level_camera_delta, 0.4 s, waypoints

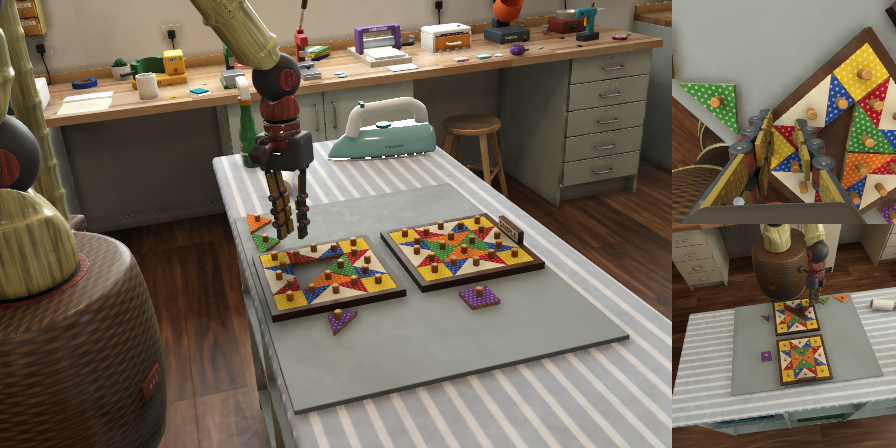R -116 525 1141, 1 100 -1, 91 -1 -42, 24. Base. Camera 597, -3 42 91, 100 7 0

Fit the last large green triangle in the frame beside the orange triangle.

R437507558501519501500
